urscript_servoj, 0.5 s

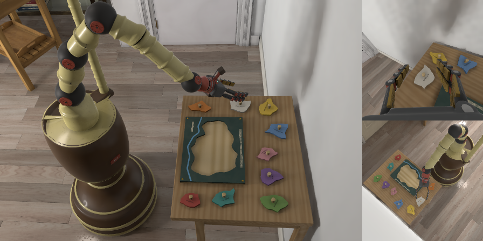R joints -33 21 12 107 107 28 49, 562 504 115, 30 75 -59, 93 -37 0, 82. Torso joints 91. Camera 1145 -432 1239, -46 45 -77, 76 65 -8
servoj([-0.5846, 0.3700, 0.2052, 1.8758, 1.8616, 0.4961, 0.8547])
rq_move(96)
set_torso([0.091])

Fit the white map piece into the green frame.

servoj([-0.5842, 0.3666, 0.2021, 1.8756, 1.8496, 0.4947, 0.8682])
set_torso([0.054])
